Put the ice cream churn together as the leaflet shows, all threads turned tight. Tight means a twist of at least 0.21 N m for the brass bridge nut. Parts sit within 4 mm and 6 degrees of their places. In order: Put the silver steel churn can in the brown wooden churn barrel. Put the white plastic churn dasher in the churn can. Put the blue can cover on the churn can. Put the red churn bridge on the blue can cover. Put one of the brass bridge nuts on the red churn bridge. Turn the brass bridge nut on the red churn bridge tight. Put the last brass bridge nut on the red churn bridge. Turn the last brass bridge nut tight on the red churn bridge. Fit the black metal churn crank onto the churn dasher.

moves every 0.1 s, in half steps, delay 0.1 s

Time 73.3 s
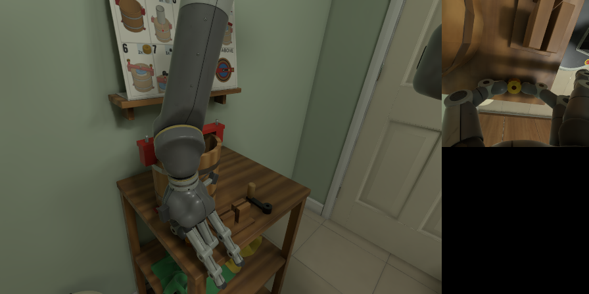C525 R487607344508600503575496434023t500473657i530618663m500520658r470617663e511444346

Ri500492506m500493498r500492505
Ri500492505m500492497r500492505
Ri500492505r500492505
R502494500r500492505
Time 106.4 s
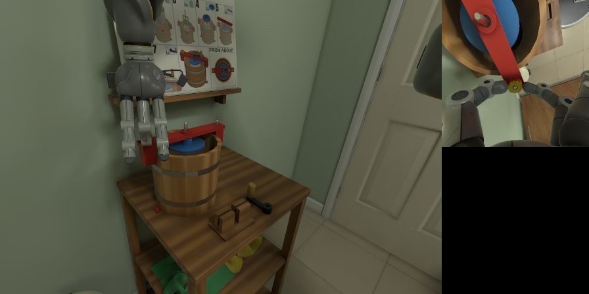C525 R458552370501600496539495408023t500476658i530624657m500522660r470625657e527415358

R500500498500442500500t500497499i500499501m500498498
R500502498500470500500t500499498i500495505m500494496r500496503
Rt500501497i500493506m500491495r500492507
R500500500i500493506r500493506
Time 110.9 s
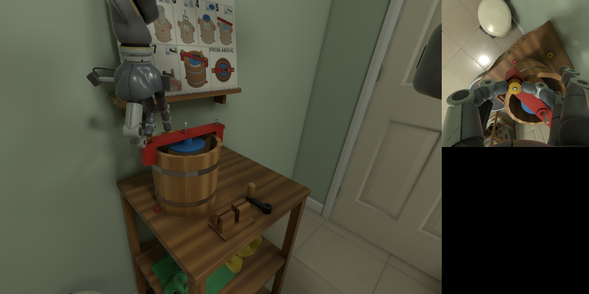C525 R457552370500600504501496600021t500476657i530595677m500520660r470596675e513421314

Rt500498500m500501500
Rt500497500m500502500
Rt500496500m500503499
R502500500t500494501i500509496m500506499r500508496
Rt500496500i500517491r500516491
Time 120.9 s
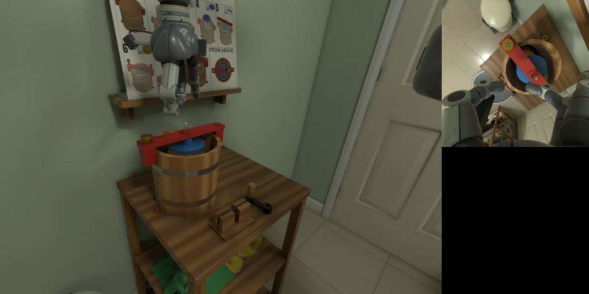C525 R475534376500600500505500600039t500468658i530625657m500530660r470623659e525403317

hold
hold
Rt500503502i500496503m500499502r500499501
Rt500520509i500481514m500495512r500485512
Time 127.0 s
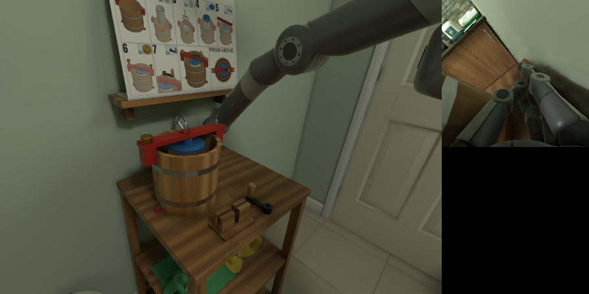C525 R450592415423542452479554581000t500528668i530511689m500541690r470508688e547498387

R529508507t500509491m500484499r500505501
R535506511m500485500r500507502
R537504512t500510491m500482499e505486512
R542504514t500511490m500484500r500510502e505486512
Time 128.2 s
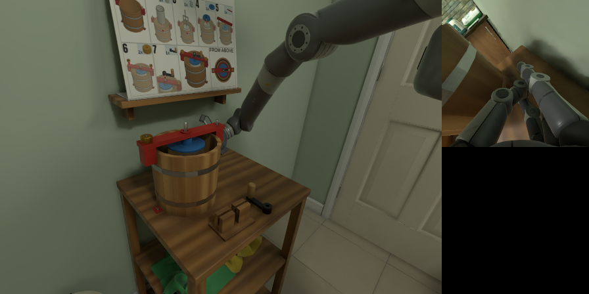C525 R474592423422541452479554581000t500528668i530511689m500541690r470509688e554491396

R548508513m500482499
R546510516t500510491m500485500r500516503
R546510514
R548510513t500512489m500482499
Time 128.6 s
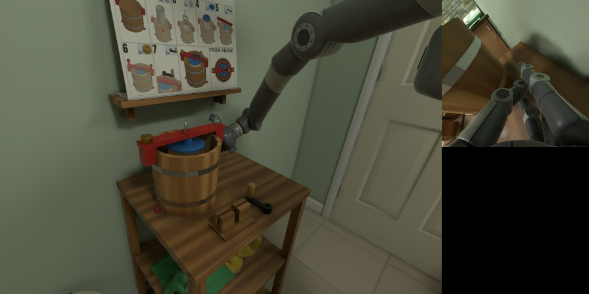C525 R482592427422541452479554581000t500528667i530511689m500542690r470509689e558490398

R548510515m500483499
R550510515t500510492m500484499r500516502
R550510513t500510491m500483499r500520503
R548510513t500511490m500484499r500517502
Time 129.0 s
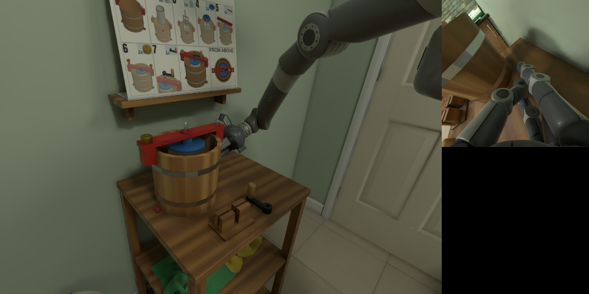C525 R492592430422541452479555581000t500528667i530511689m500542690r470509689e563490401

R548510513t500510492m500483498r500517502
R548510513t500512490m500484498e515506505
R546510514t500510492r500514502
R541510512t500512491r500514503
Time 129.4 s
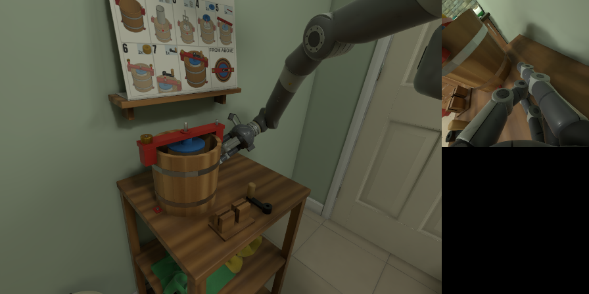C525 R501592433422541452479554581000t500529667i530511689m500541690r470511688e567490402

R535510511t500509492m500484500r500516503
R529508507t500511490
R525510506t500509491r500515503
R520510504r500516503
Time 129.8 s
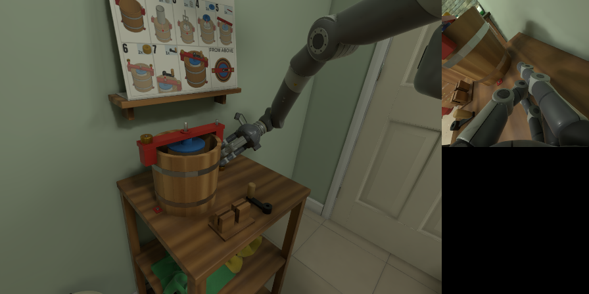C525 R506592435422541452479554581000t500529667i530511689m500543690r470511688e570490404

R518510504t500509492m500483499
R518510504m500482498
R516502502t500512490m500484499r500516504
R512490499t500514488
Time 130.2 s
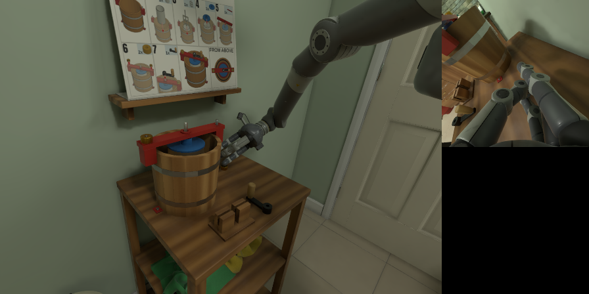C525 R509592436422541452478554581000t500529667i530511689m500541690r470511688e572491404

R506480499t500512490m500482498
R502472502t500510492m500484499r500515502
R500478500t500511491m500483499r500505500
R500490500t500509492m500484499r500493499
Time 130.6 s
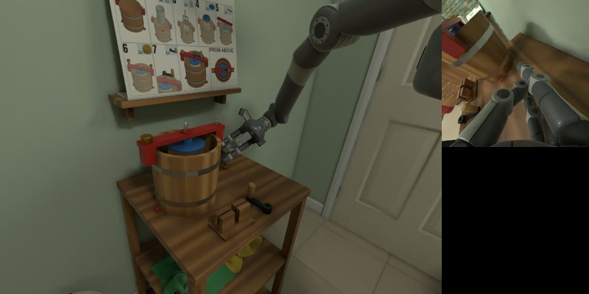C525 R510587437423542452479554581000t500529667i530511689m500542690r470527692e571484406

Rt500511490r500490499
R500500500t500509492m500481498r500494499
Rt500512489
Rt500501498i500509501m500488500r500507501
Rt500473513i500545501m500510500r500541500
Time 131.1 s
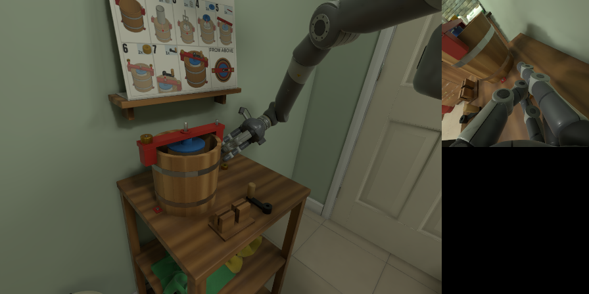C525 R510587436423542452479554581000t500530667i530511689m500542689r470515690e571483406

Rt500430522i500576491m500536495r500573490
Rt500395512i500591473m500549489r500589472
Rt500399495i500571467m500543488r500576465
Rm500523492r500549470
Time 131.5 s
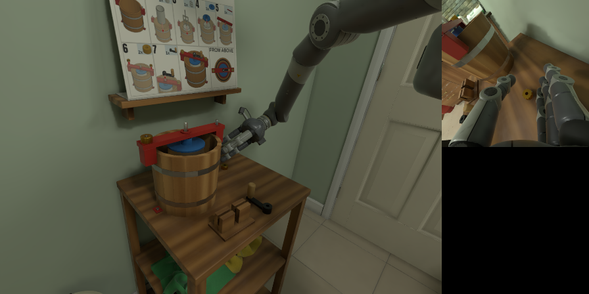C525 R510587436423542452479554581078t500471688i530583683m500573686r470577685e571483406

Rt500468488m500508496r500535476
Rt500488494i500506494r500530477
Rt500497499m500497500r500530476
R504516500495500494500t500508500m500492498r500524482
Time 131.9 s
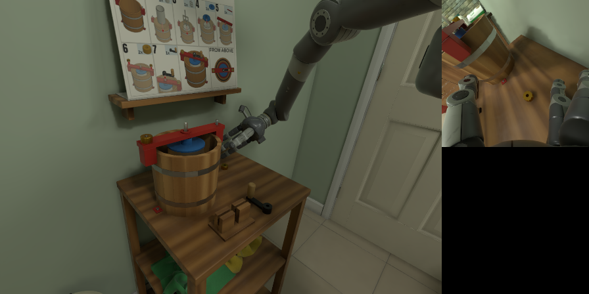C525 R510585436422542453478552582152t500408676i530623658m500591680r470602674e570481406

R504516500497500492500t500512500m500492497r500520484
R506518499499500490500i500501500
R506518499501498488500t500508499m500496497r500517486
R506516497502498484500t500508500m500492499
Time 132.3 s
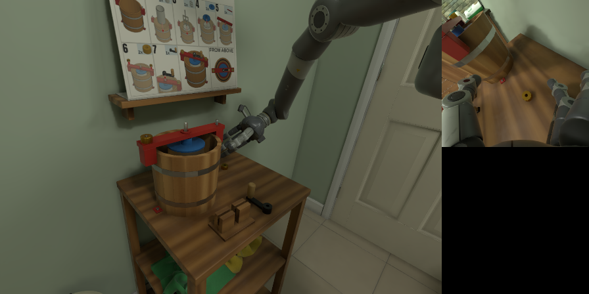C525 R509585436424545454478550584139t500417676i530625656m500579679r470609670e569478406

R508516499504500483500t500508500m500490500
R506514497506500481500t500507500m500489500
R506514497508498481500t500507500m500488500
R504512498510496479500t500507500m500488500
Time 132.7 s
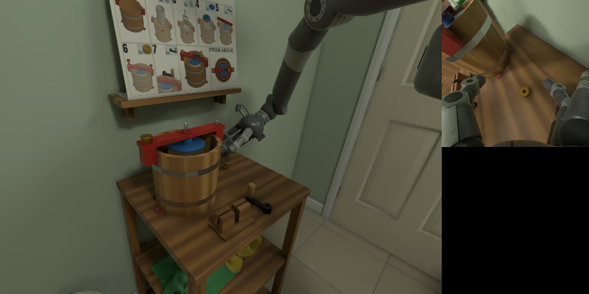C525 R510587436430556456481545588119t500426676i530625657m500569678r470614666e564471405

R502510496512496479500t500507500m500488500e454466478
R500508496514496477500t500507499m500488500
R500506496516494476500t500508499m500488498
R500504496520492476500t500509500m500488493
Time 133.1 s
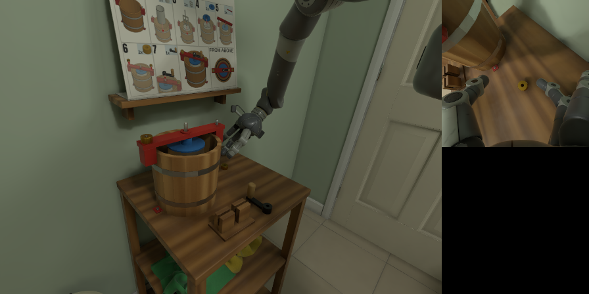C525 R511590436441571461485538591097t500434676i530625657m500554678r470619662e555464401

R500506496522490474500t500509500m500488487
R498506496522490476500t500510500m500488485
R498506496520488478500t500510500m500491490
R502506496520490478500t500511495m500497495
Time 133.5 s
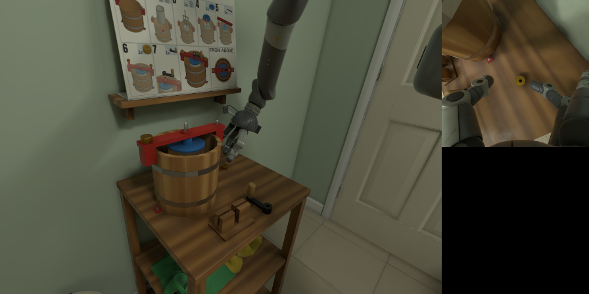C525 R511592435457585470485526595069t500444676i530625657m500536665r470619662e544456394

R499506494518492478500t500512489m500498498
R501508494516494478500t500512485
R501512494516496480500t500512487e451500450
R501510494516496482500t500506498i500499501m500495499r500505496e455500452
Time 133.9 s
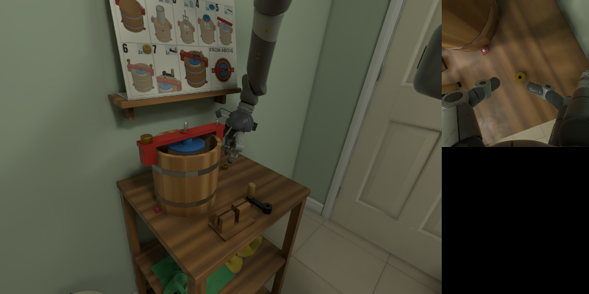C525 R512593434473594479482516597049t500459666i530625657m500532660r470619662e534453385

R499508494517494484500t500494505i500499500m500499500r500505495
R500506498515490487500t500497501
R498506498513486489500t500502495i500501499
R496504500511482491500t500505494
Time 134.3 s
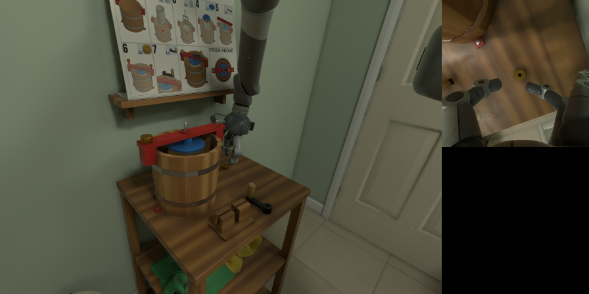C525 R512595433485598490479507597045t500461664i530621660m500530660r470620661e526453376

R496502500511480493500t500502498i500504496m500497499
R496500502511480493500t500505499i500499500m500490497r500502498
R494500501509480493500t500502500i500503497m500501501r500506495
R494500503508480495500m500503501r500505496
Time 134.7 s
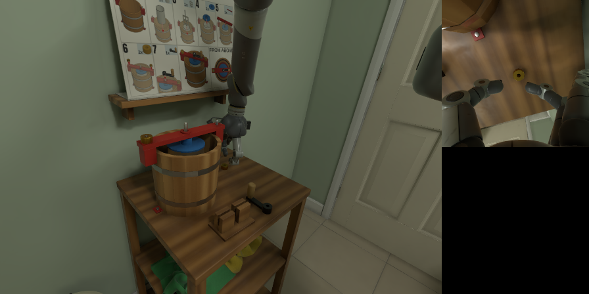C525 R511596434492600497465500594038t500466658i530620661m500527659r470618662e522453371

R494502503506482495500i500508492m500506502
R494504503506484495500i500505496r500503497
R494504501506486495500i500505496
R496504500504486498500
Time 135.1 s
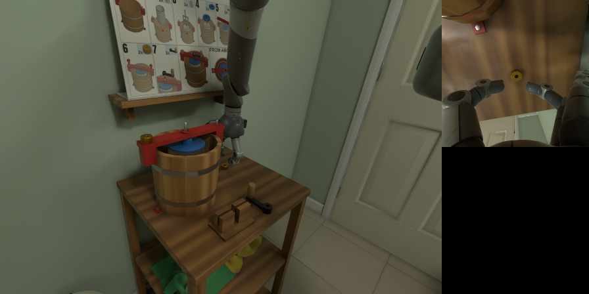C525 R510596434495600501452497588040t500467658i530621660m500530660r470623658e521453369

R498506502504488498500
R498508502502492498500
R498510500502494498500
R498510502502496500500
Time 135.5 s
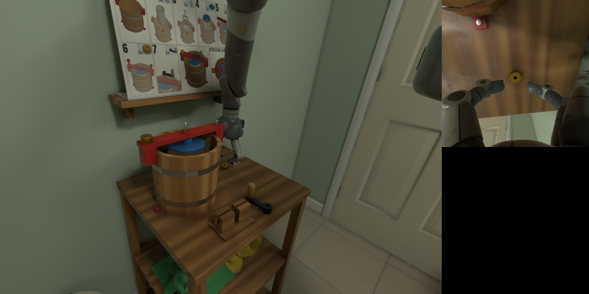C525 R509598435497600503444496583040t500467658i530624658m500531660r470625657e520454368

R498510502
hold
R500502500500500500500
hold
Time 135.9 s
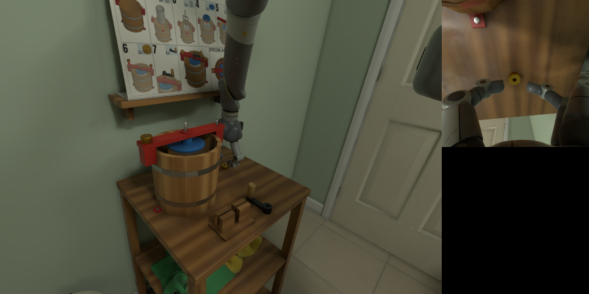C525 R509600435498600503443496582040t500467658i530624658m500531660r470625657e520456368

hold
R500510500
R500522498
R500530498500498500500
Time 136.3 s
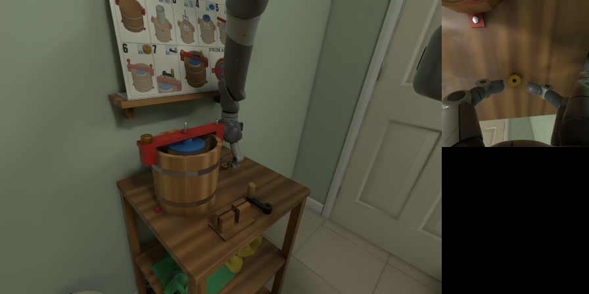C525 R509601435498600503443496582040t500467658i530624658m500531660r470625657e520457369

R500528500e498530500
R500522500e498524498
R498518500e502516504
R500510500e502506504
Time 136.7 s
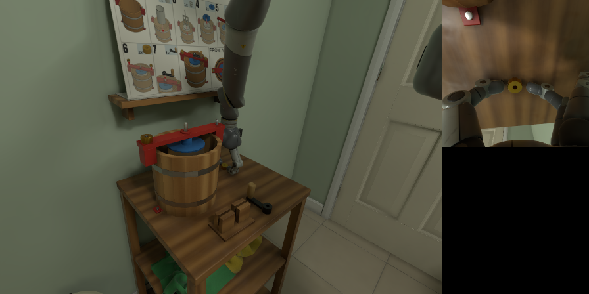C525 R509607435498600503442496581040t500467658i530624658m500531660r470625657e520462369

Rt500505500i500501499m500496500
Rt500512501m500488500
Rm500488500
Rt500509501m500488500
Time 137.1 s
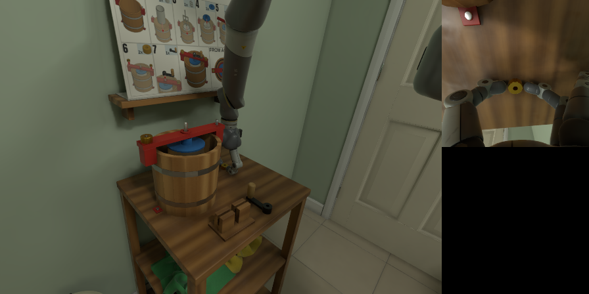C525 R509607435498600503442496581027t500474657i530623659m500524661r470625657e520463369

Rt500496500m500498499
Rt500497499i500500499m500495497r500497503
Rt500500498i500496503m500492495r500493506
Rt500502499i500493506r500493506
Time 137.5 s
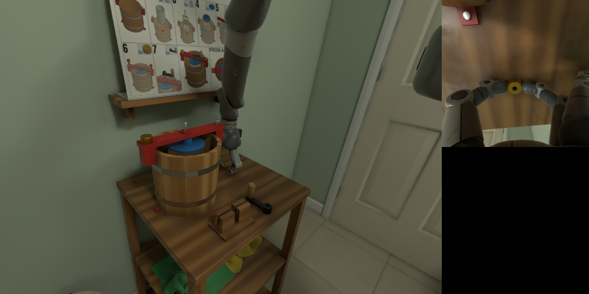C525 R509607435498600503442496581024t500474656i530618662m500521660r470622659e520463369

Rt500504499i500493505m500491496r500492506
Rt500504500i500495504r500492506
Ri500494504r500492506
Ri500493505r500492505
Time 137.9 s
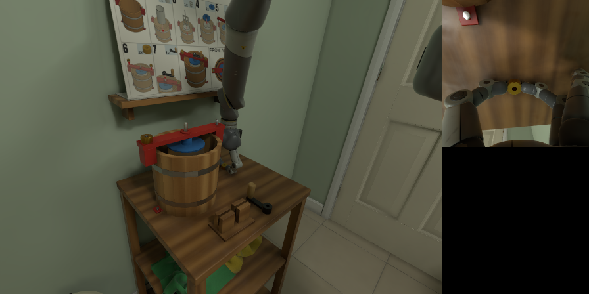C525 R509607435497600504442495581023t500474656i530614666m500520660r470614666e520463369

Rr500492505
R502504498i500494504r500492505
R502494498i500495503m500492497r500492505
R504484498
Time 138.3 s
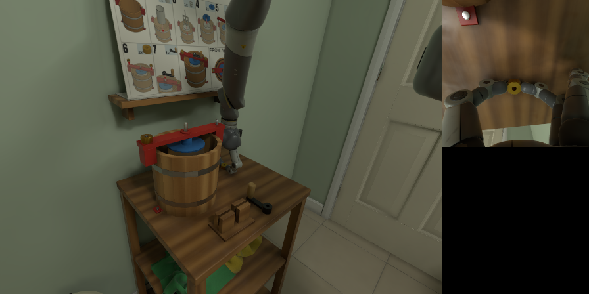C525 R509607435497600504442495581023t500474657i530611668m500520660r470610669e520462369

R504468498498504500500t500505498i500495503r500492505
R504452498496510502500i500495503r500493504
R509434493493524507500
R517418486489536509500e510422497
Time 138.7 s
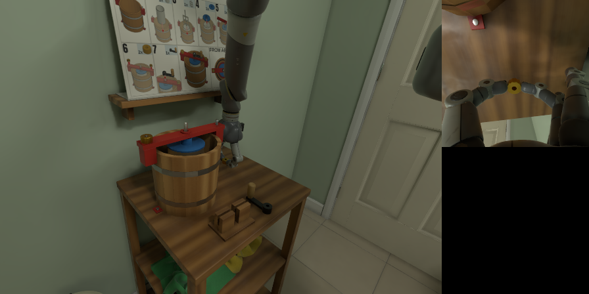C525 R510596434495600502450495587023t500474657i530603673m500520660r470599675e521452369

R519402472489532509500i500497501e509410487
R518396456488520505500e510402475
R511396443494496501500i500497501r500499500e508398457
R506400435498474498500i500496502e507402443
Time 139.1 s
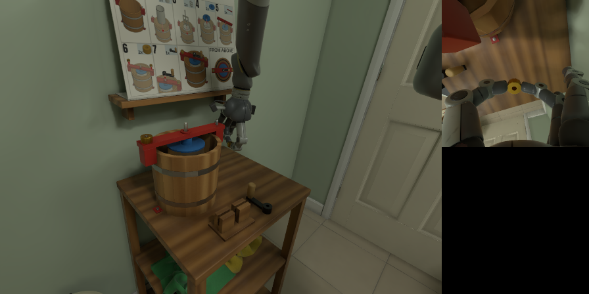C525 R513577427490599498464499593023t500474657i530600674m500520660r470598675e523436366

R504402433500466498500e515404442
R504408437500466500500i500496502r500497501
R505420447500466502500
R504434455502464504500
